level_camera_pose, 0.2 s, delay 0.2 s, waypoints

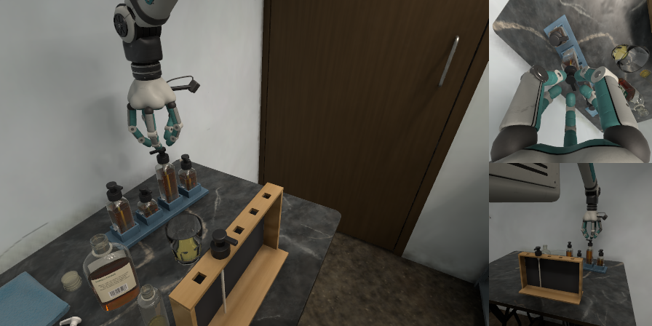R -208 301 599, 0 100 0, -51 0 -86, 33, tips 0 -25 147, 23 -7 147, 15 20 147, -14 20 147, -23 -8 146. Base. Camera 518, 0 53 85, 100 0 0
R448575400500600500449500414033t500500500i500500500m500500500r500500500l500500500 B500500500

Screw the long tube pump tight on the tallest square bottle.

R448575400500600500524500403033
